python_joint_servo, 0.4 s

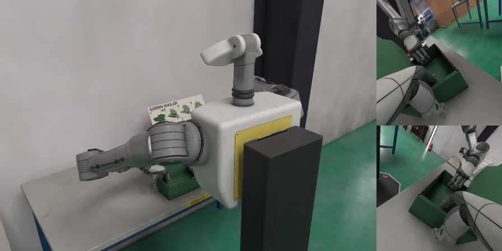R joints 81 43 -141 74 22 36 41, 616 -214 834, 0 0 -100, -8 100 0, 25, tips 15 30 134, 25 71 136, 7 71 136, -12 72 131. L joints 57 35 -82 68 -70 39 117, 596 31 834, 0 0 -100, -8 100 0, 26, tips 15 -30 134, 25 -72 135, 6 -72 135, -11 -72 131. Torso joints 834. Base. Camera -629 612 1726, 79 -48 -39, -53 -84 -3
right.servo_j([1.415, 0.747, -2.462, 1.296, 0.376, 0.630, 0.723])
right.gripper.move(0.025)
right.move_thumb(0.015, 0.030, 0.134)
right.move_index(0.025, 0.071, 0.136)
right.move_middle(0.007, 0.071, 0.136)
right.move_ring(-0.012, 0.072, 0.131)
left.servo_j([0.991, 0.610, -1.427, 1.179, -1.218, 0.673, 2.042])
left.gripper.move(0.026)
left.move_thumb(0.015, -0.030, 0.134)
left.move_index(0.025, -0.072, 0.135)
left.move_middle(0.006, -0.072, 0.135)
left.move_ring(-0.011, -0.072, 0.131)
torso.move(0.834)
base.move(0.000, 0.000, 0.000)

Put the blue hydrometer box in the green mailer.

right.servo_j([1.485, 0.850, -2.392, 1.389, 0.188, 0.622, 0.884])
right.gripper.move(0.034)
right.move_thumb(0.014, 0.024, 0.134)
right.move_index(0.025, 0.077, 0.136)
right.move_middle(0.007, 0.077, 0.136)
right.move_ring(-0.012, 0.078, 0.131)
left.servo_j([1.075, 0.701, -1.420, 1.332, -1.260, 0.693, 2.203])
left.gripper.move(0.037)
left.move_thumb(0.014, -0.022, 0.134)
left.move_index(0.025, -0.079, 0.135)
left.move_middle(0.006, -0.079, 0.135)
left.move_ring(-0.011, -0.079, 0.131)
